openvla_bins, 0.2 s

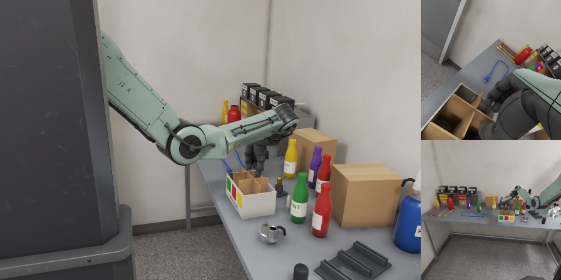R 162 101 1110, -2 92 39, -25 -38 89, 33, tips 20 30 149, 31 83 150, 8 83 150, -14 48 79. Base. Camera 590, 0 -94 -33

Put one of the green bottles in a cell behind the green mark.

134 118 118 128 142 132 84 128 128 128 128 128 128 128 128 128 128 128 128 128 128 128
